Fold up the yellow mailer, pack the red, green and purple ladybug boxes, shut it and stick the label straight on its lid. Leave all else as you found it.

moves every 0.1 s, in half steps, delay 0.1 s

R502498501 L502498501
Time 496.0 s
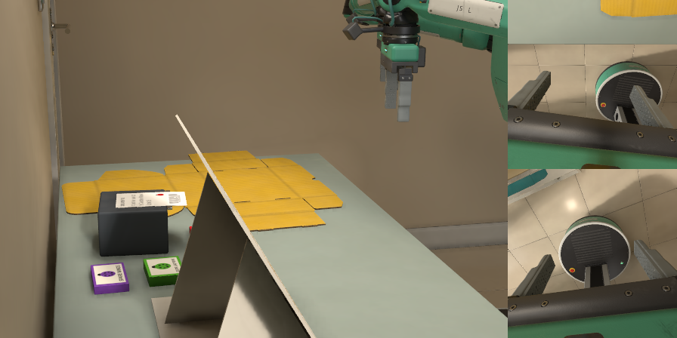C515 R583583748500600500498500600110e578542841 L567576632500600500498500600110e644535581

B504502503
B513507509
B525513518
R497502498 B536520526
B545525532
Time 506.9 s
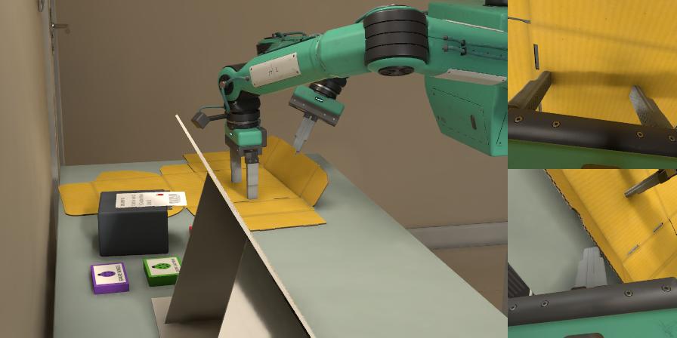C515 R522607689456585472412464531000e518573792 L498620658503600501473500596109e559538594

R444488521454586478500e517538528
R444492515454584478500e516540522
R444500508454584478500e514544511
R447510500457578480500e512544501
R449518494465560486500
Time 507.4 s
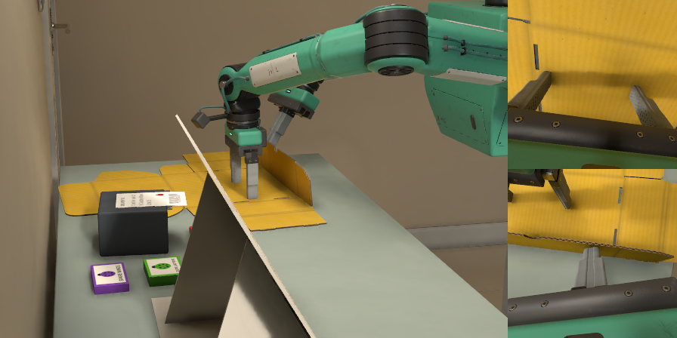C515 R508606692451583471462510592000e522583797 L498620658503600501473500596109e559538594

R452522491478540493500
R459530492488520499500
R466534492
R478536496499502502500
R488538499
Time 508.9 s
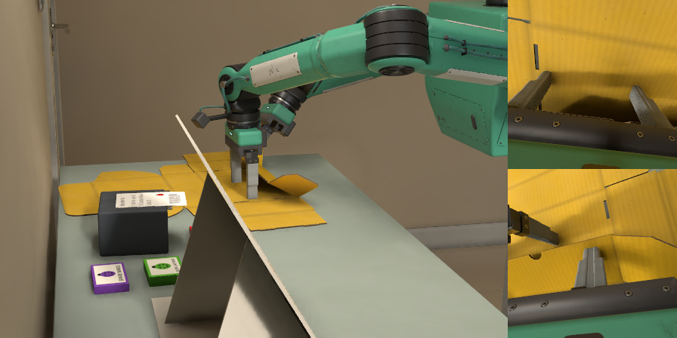C515 R499613690446579470474519595000e524591797 L498620658503600501473500596109e559538595

R520500507508498483500
R540470510509496474500
R552456511510496467500e484466488
R555454514509494464500
R530438523511494466500
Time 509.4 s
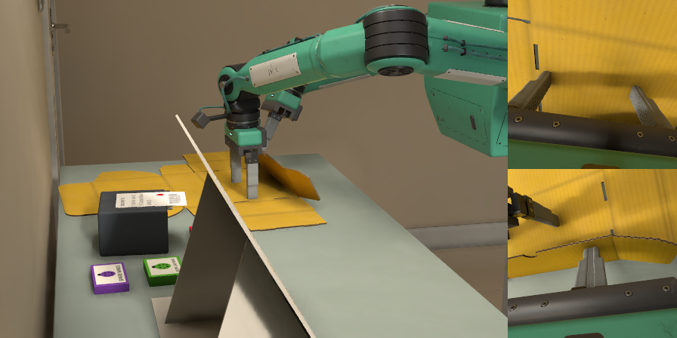C515 R509606693464590474475518595000e522585795 L498620658503600501473500596109e559538594

R503422532512494464500
R479422542517494458500e484416508
R468434549520492450500e486394515
R467452548519492454500e491412508
R474474538516494465500e496446502
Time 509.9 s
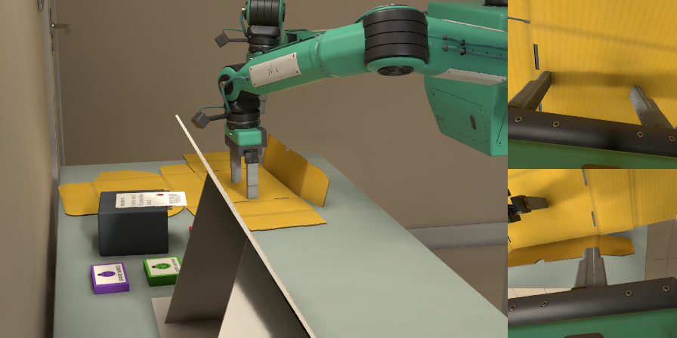C515 R504588704502599488475512596000e518565797 L498620658503600501473500596109e559538594

R484490521510498480500e496472495
Re498490496
R500500500
hold
hold
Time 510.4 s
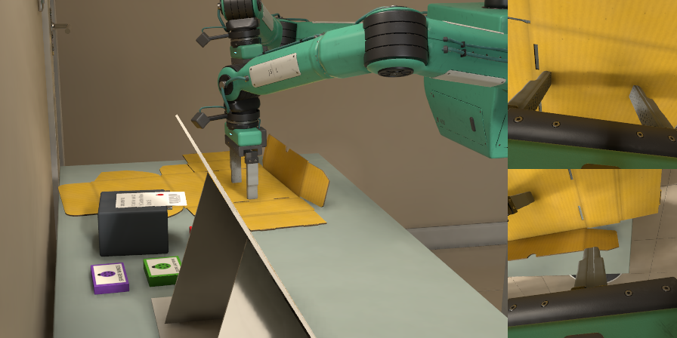C515 R502587707511599492475510596000e518561797 L498620658503600501473500596109e559538594

hold
R498502499
R498504499
hold
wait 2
R468506489501498498540e495480486 Le494518501
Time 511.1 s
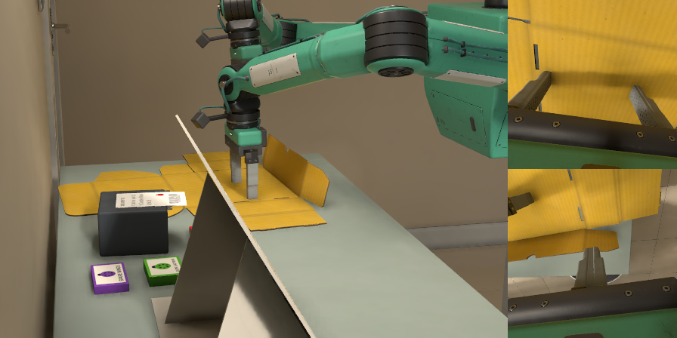C515 R502587707511599492475510596000e518561797 L498620658503600501473500596109e559538594

R434512481502496494540e487468468
R404520471503496492540e484462445 Le493520502
R388530469504498491540e480480423
R384544468506498492534e481500408
R390560470505496494500e483516400
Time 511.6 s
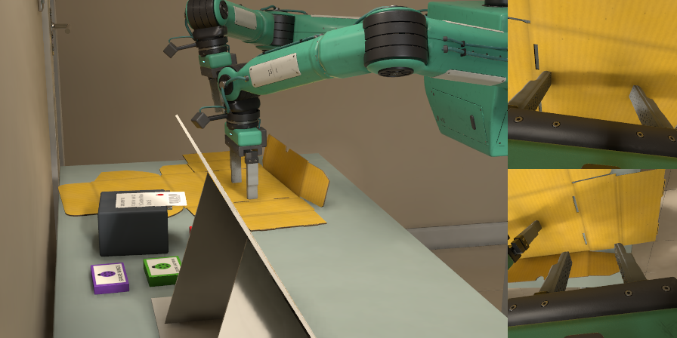C515 R477594700519598497473509596084e514555781 L498620658503600501473500596109e559539594

R405582474504496495500e489524404
R426598479502498497500
R454592488501498498500
R479574494
R494546498502500501500
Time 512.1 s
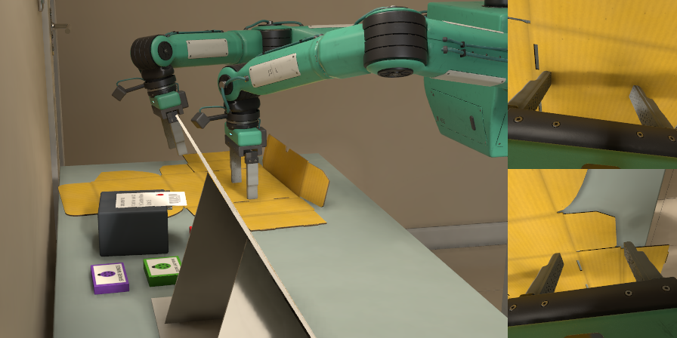C515 R460616696523597499471508595084e513564763 L498620658503600501473500596109e559538594

R500524500
R501514498
R501512498
R501508498
hold
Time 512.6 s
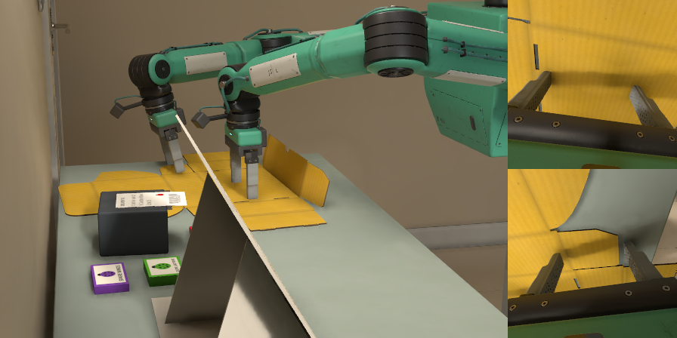C515 R460620696522598500471507595084e513566763 L498620658503600501473500596109e559538594

hold
R501504496
R503502490
R504502485
R506500482
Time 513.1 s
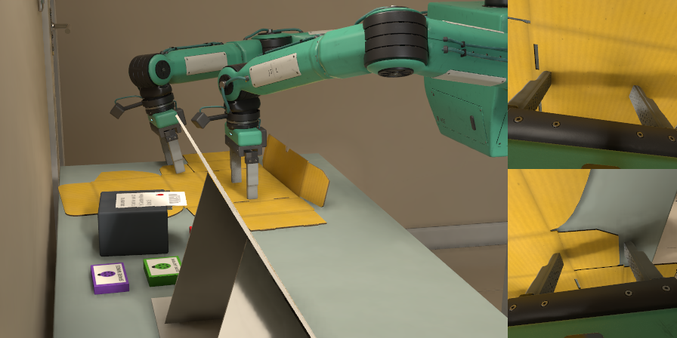C515 R460620695522598500471506596085e513566761 L498620658503600501473500596109e559538594

R505502486
R504502491
hold
hold
R502494494
R504486491
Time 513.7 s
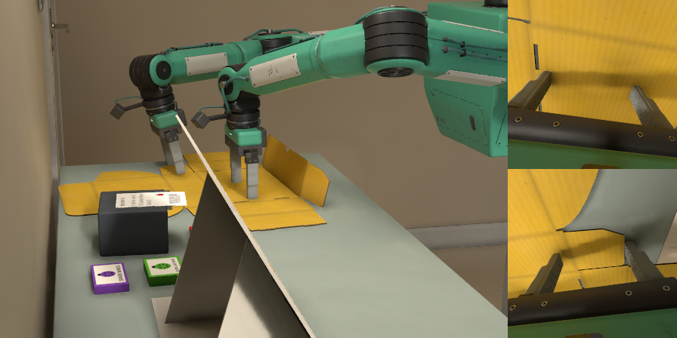C515 R460620694522598501471506596085e513565761 L498620658503600501473500596109e559538594

R505476486
R506472485
R507468480
R509466474
R510468470
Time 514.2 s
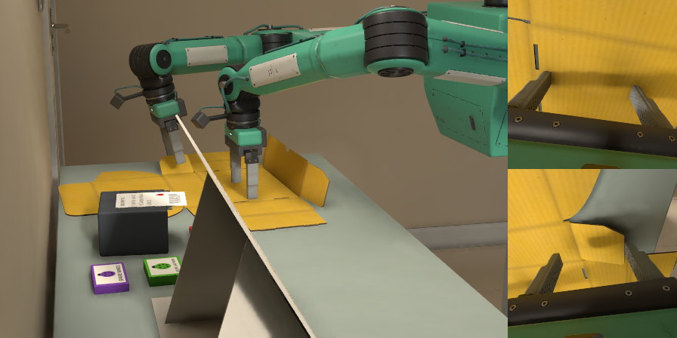C515 R461612692522598501471505596087e513562759 L498620658503600501473500596109e559538594

R511474468
R510486473
hold
hold
hold
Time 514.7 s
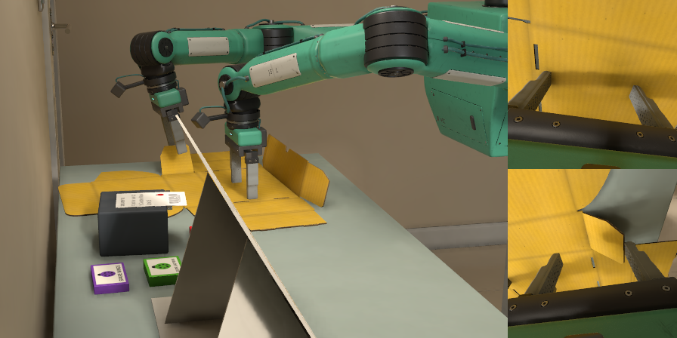C515 R462607689521598502471505596086e513560757 L498620658503600501473500596109e559538594

R499524512
R492540531
R493554530
R498548516
R503520500492500497500e499508504
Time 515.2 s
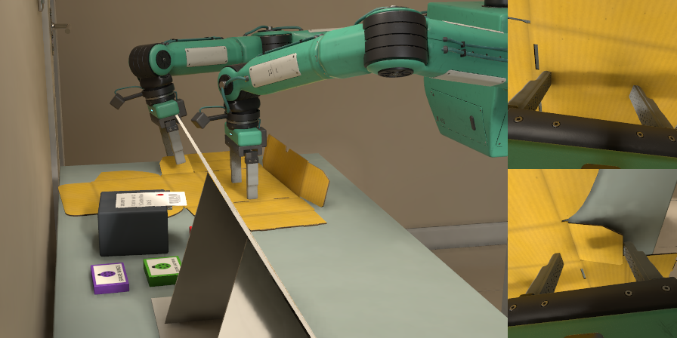C515 R460617694522598500471507595084e513565761 L498620658503600501473500596109e559538594

R506486485488500493500
R507464478483500492500
R505458474480500493500
R509458464480498493500
R512466464484498495500
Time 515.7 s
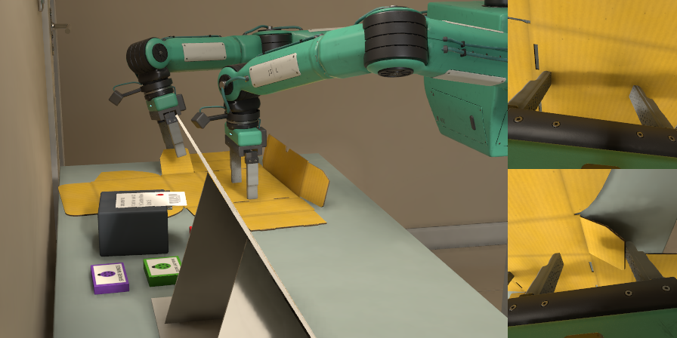C515 R462609689528595486471522593084e513564762 L498620658503600501473500596109e559538594

R509480474
hold
hold
hold
hold
hold
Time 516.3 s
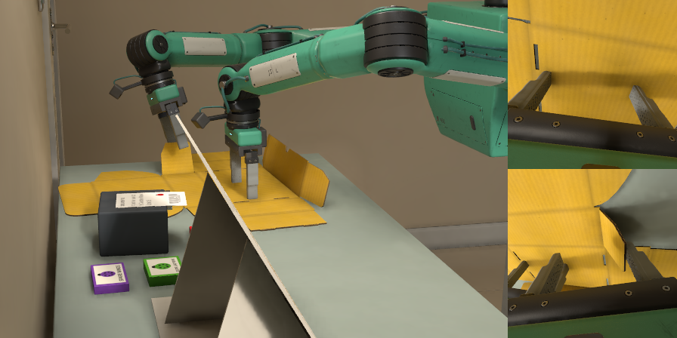C515 R463607686529594483471526592084e513563761 L498620658503600501473500596109e559538594

R502500501
hold
hold
hold
R493510500507502500460
R486522502517502500460
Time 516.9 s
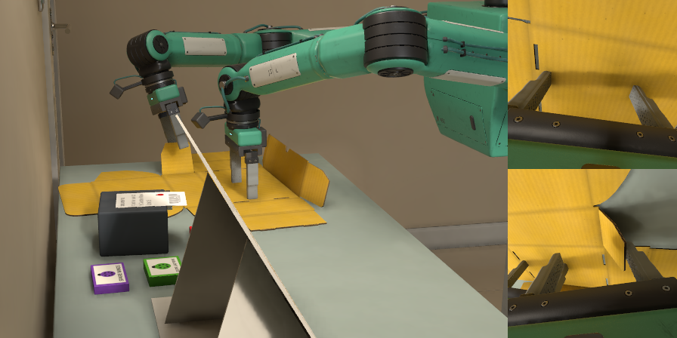C515 R463607686529594483471525592084e513563760 L498620658503600501473500596109e559538594

R490526500526500502460
R494522498529498504460
R498516499528498503460
R500508500522500501500
hold
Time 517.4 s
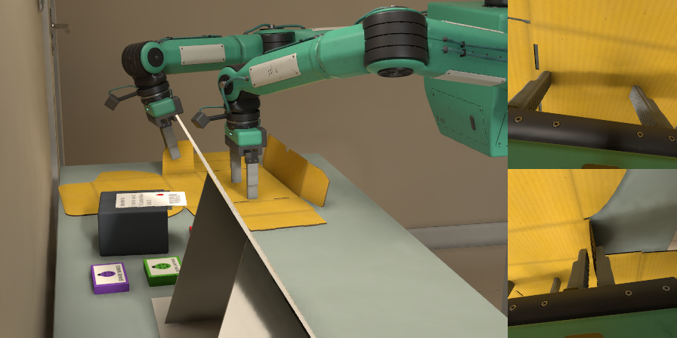C515 R460612687527596505471503596003e514561747 L498620658503600501473500596109e559538594

R500504500
hold
hold
R502500501499500512504
R506494502495500524500
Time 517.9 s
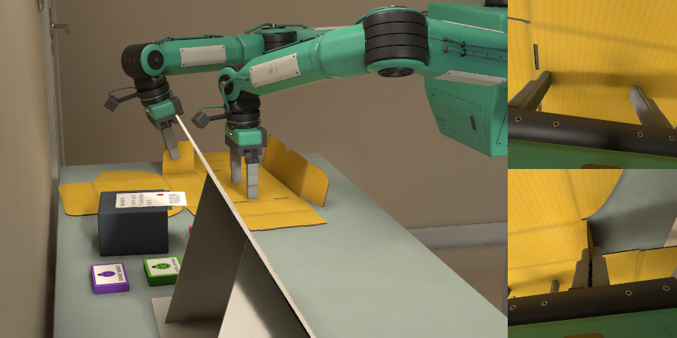C515 R461612686521597507471499596003e514561748 L498620658503600501473500596109e559538594

R511488506490500537500e490492600
R517484508485500546500e495490614
R523484510485500554500e502490614
R527484510484500558500
R532486511484500558500
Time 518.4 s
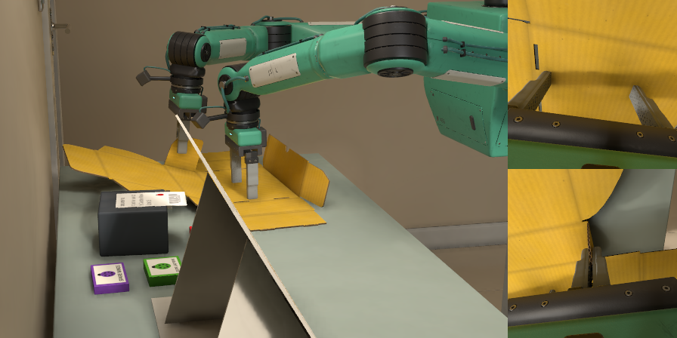C515 R465608688479598494471500596003e513559777 L498620658503600501474500597109e559539594

R534490511486500549500
R540496513491498528500
R543504512498498509500
R543512512
R542518511
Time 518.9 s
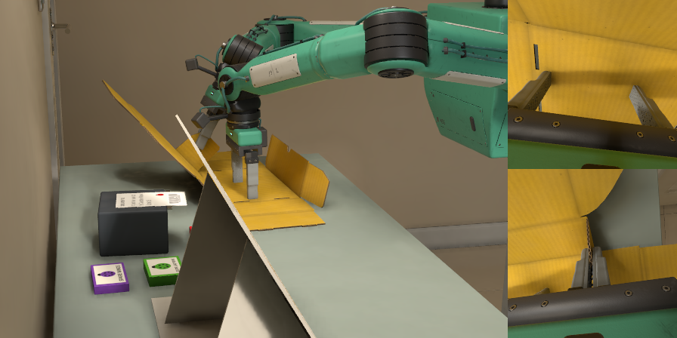C515 R475607691455588485471501596003e516560791 L498620658503600501475500597109e559539594

R539524512
R536530509
R531532508e502510507
R524534508e502510504
R518536506e502514501
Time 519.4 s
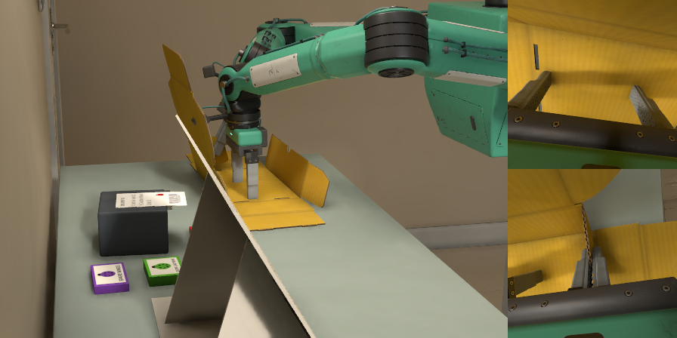C515 R483612693455588485471501596003e517562794 L498620658503600501475500597109e559538594

R512540504e500514497
R506540502
R500538500
R497536500
R497534500
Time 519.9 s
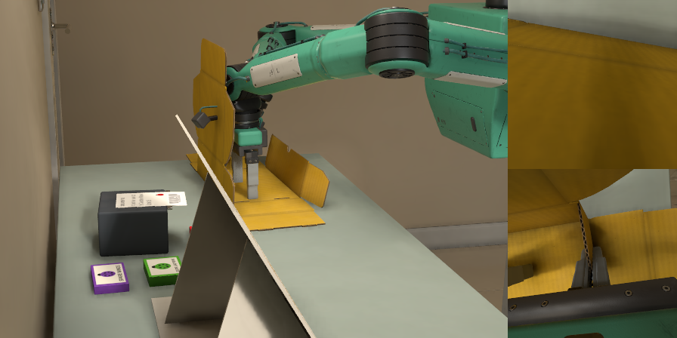C515 R485618694456589486471501596003e518565794 L498620658503600501475500597109e559539594

R497528500
hold
hold
R497522500501500498490 L508500483501500508460
R500524500 L510470463500502523460
L517444430506512539460e577454407
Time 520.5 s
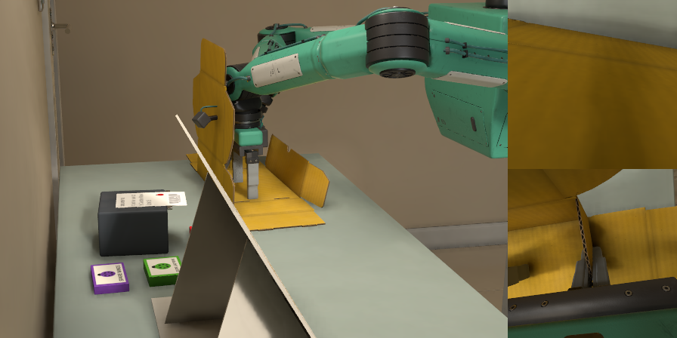C515 R485619694456589486471501596003e518565794 L499619656498600501476499597089e563537589

L523434402507522550460
L520452383509530554460
L511476376508536553460e642528374
L489494374507538550471e631548398
L466504385507536548500e604558428
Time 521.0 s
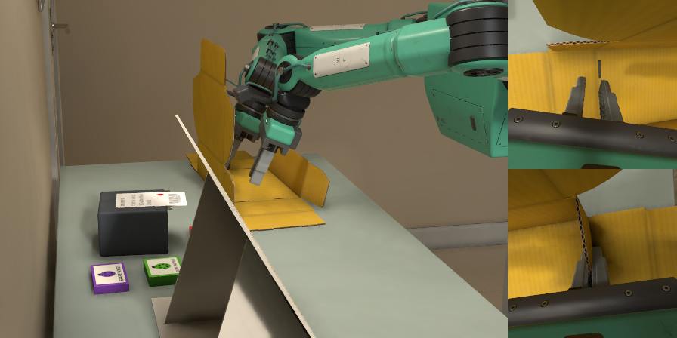C515 R485619694456589486471501596003e518565795 L502608628455588514505486599000e597537557

L437512418504528535500e540548470
L418510456502518521500e482530504
L429504495500508510500
L458498516500502503500
L485496524
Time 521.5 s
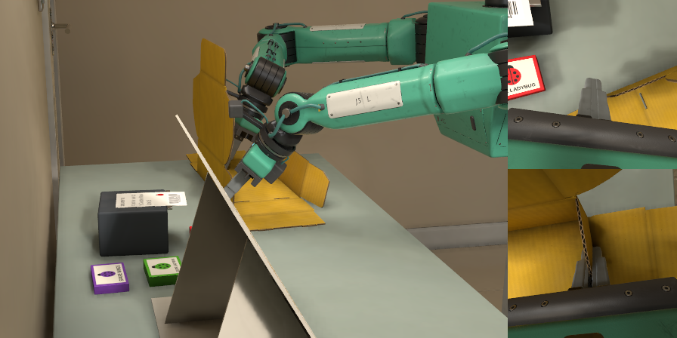C515 R485619694456589486471501596003e518565795 L486609614439575527526487596000e598545555

L503500520
L521502518498498499500
L536502519498496496500
L540500523499488492500e506484499
L538500529500482487500e491480508
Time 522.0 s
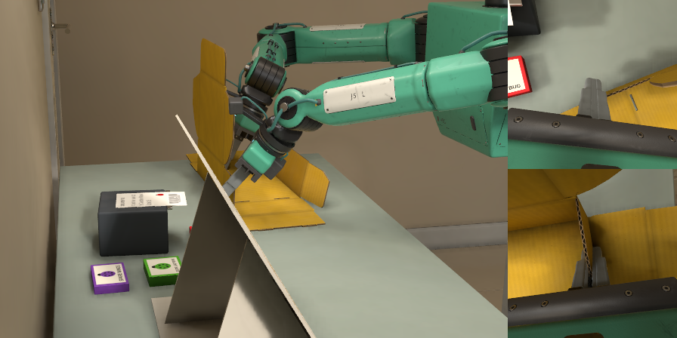C515 R485619694456589486471501596003e518565795 L492610619441577524521487597000e598543555

L534500538496476485500e477476518
L531502546496472482500
L526500549495468484500
L520500550496466485500
L512500554497466488500
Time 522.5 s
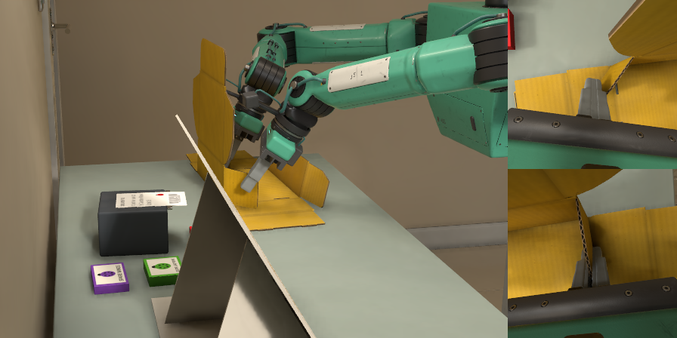C515 R485619694456589486471501596003e518565794 L499610628447585508497489599000e590537562

L505500554496470489500e439478552
L496500552497476490500e442478554
L488500549498482489500e446488552
L477500548e452496547
L467500540
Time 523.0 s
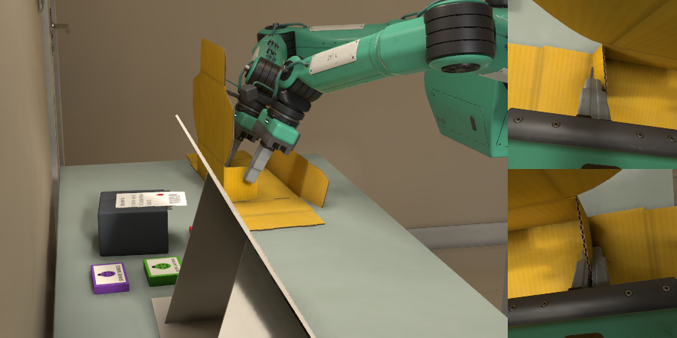C515 R485619694456589486471501596003e518565794 L498610643456590494473494596000e575533575

L463498530500500500500
L463498520
L467498510
L476500505
L489500502
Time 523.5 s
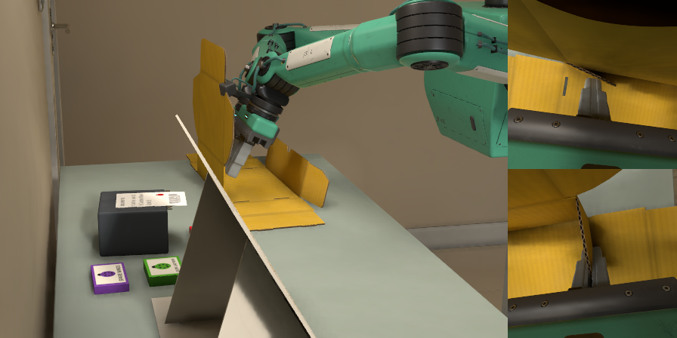C515 R485619694456589486471501596003e518565794 L490609648456590493473494596000e569534581

hold
hold
L523500490
L548502479
L558502453501506506500e553498442
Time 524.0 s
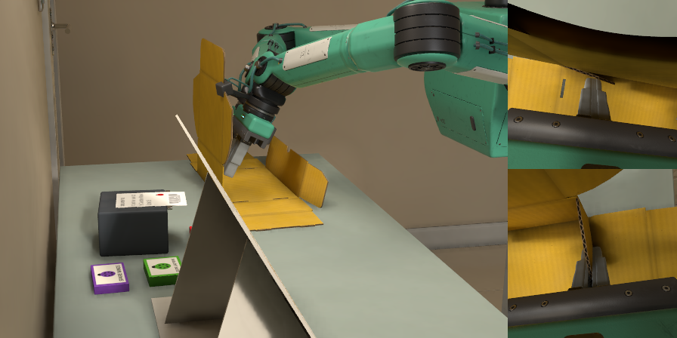C515 R485619694456589486471501596003e518565794 L492610647456590494473494596000e572534578

L549500432503514510500e572504427
L528500429503522510500e575510429
L516502442504522505500
L546508452504506485500
L591512455504490465500
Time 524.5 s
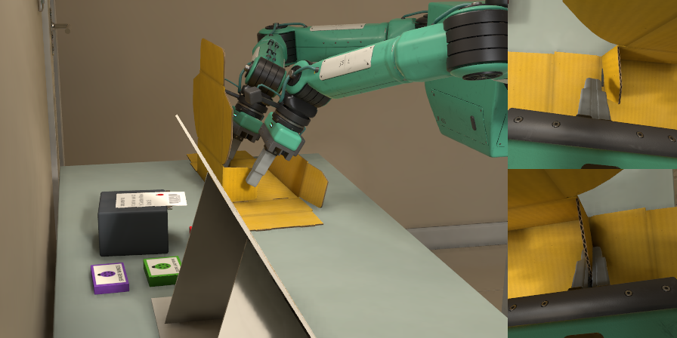C515 R485619694456589486471501596003e518565794 L502610631451587503487490599000e589535562

L614512465503484462500e549492472
L616514475502486467500e548496473
L618514493502490474500e546498475
L614514511502494481500e540500480
L599514534501496488500e520498490
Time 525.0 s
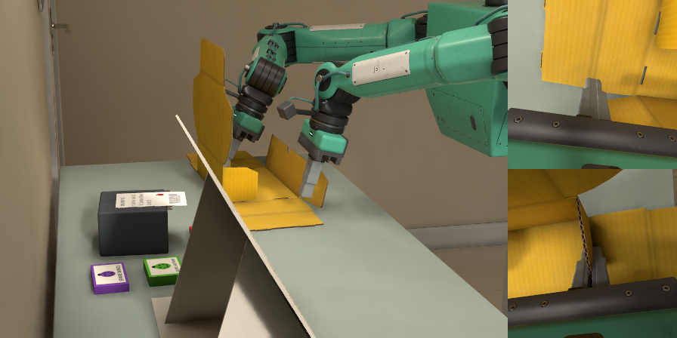C515 R485619694456589486471501596003e518565794 L535614625478598502474493596000e603535555

L577514557500498493500
L529514572
L483512572
L463510552
L464506525
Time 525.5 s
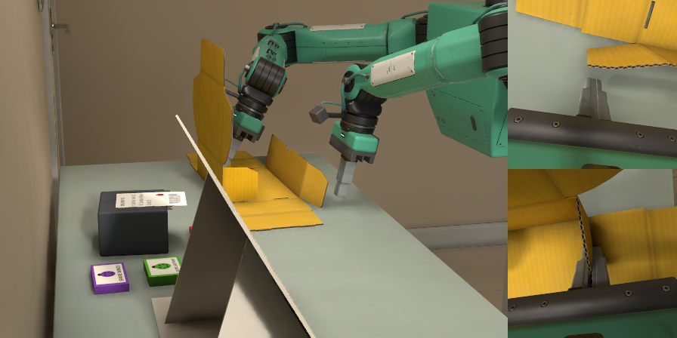C515 R485619694456589486471501596003e518565794 L540617641481598501473494596000e591534561

L464502488e492502504
L462498461e512504491
L458498456e512506491
L455500466e501504498
L452500481501500496500e486504509
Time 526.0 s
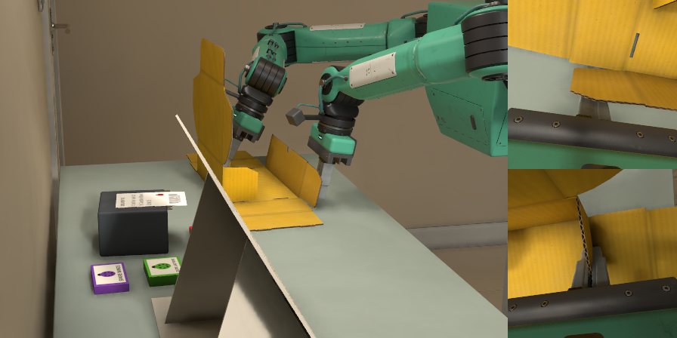C515 R485619694456589486471501596003e518565794 L530617634481598502473493596000e591535561

L449500492502500491500e475502516
L446500505504500488500
L447500518504500485500
L452500531505502484500
L459500544505502484500
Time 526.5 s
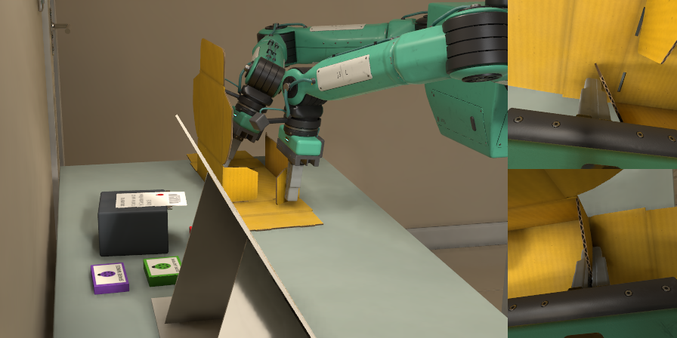C515 R485619694456589486471501596003e518565794 L517617635492600505473493596000e581536569

L472500551506500482500
L483500552505500484500
L498500553504502488500e465500536
L509500552502502494500
L516500545
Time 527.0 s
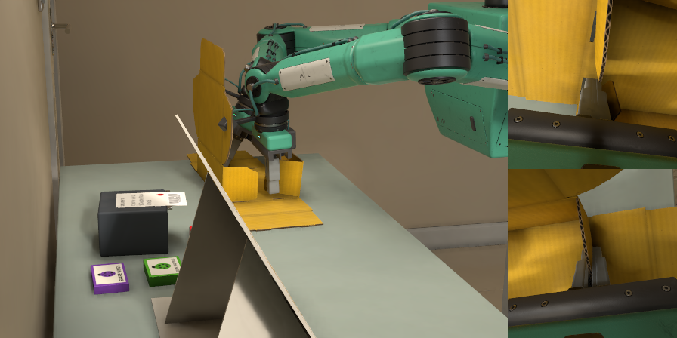C515 R485619694456589486471501596003e518565794 L513617650506599509473493596000e570538579

L521500536
L519500524
L515500514
L508500506
L503498502
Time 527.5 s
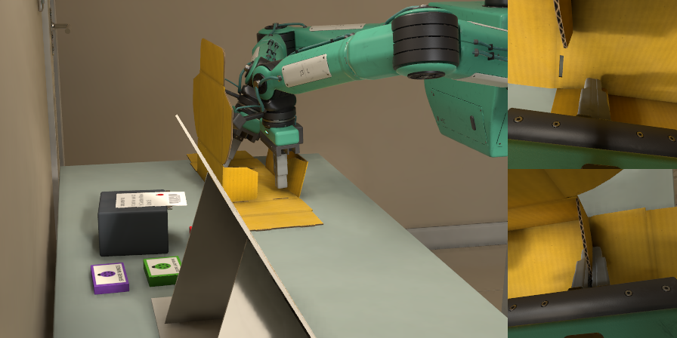C515 R485619694456589486471501596003e518565794 L517618656506599509473493596000e569537581

hold
hold
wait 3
L498502499
hold
hold
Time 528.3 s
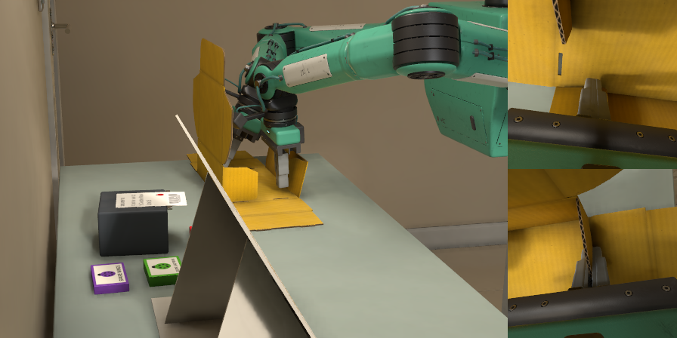C515 R485619694456589486471501596003e518565794 L517618656506599509473493596000e568537581

hold
L485502484
L473502460500498500500
L478500429498498509500e531498466
L493494405497498518500
L509470392499498524500
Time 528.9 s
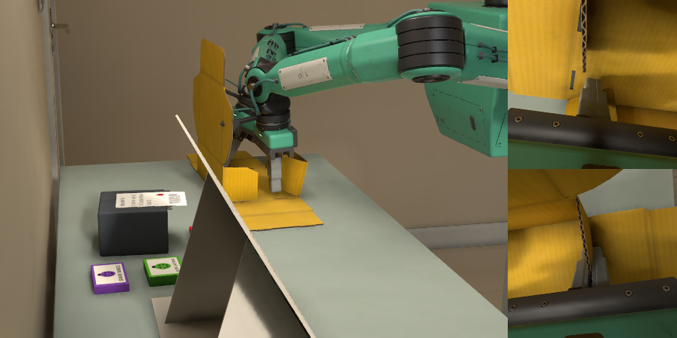C515 R485619694456589486471501596003e518565794 L513618645502600508473493596000e575537574

L518446389504496528500
L516442385506494535500e630492410
L510452380510492540500e635510419
L506462375513490542500e646532425
L502472374514490545500e643546439
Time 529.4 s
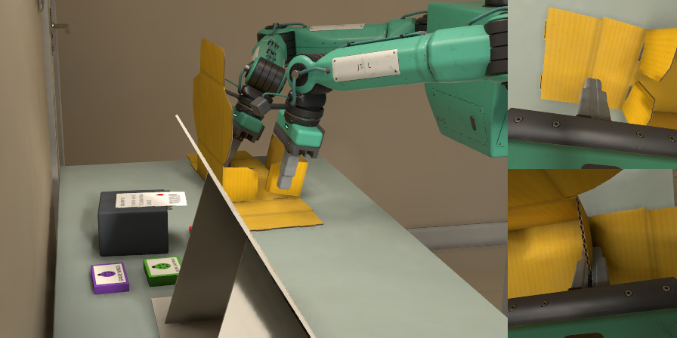C515 R485619694456589486471501596003e518565794 L516604611466593514472475593000e610539551

L500486393512492541500e621546458
L498498419509494532500
L498502456505496516500
hold
hold
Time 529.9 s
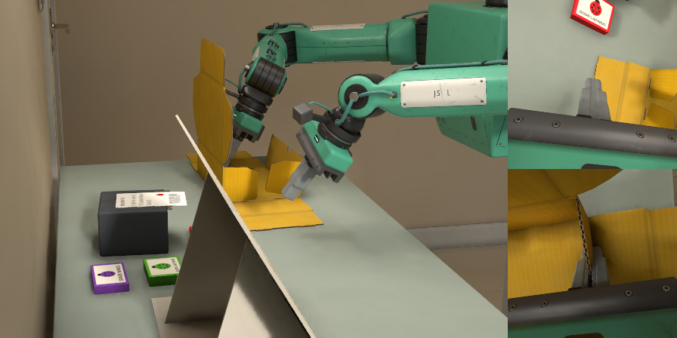C515 R485619694456589486471501596003e518565794 L516603592445581519475462589000e630547544

hold
hold
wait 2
L498498503
hold
hold
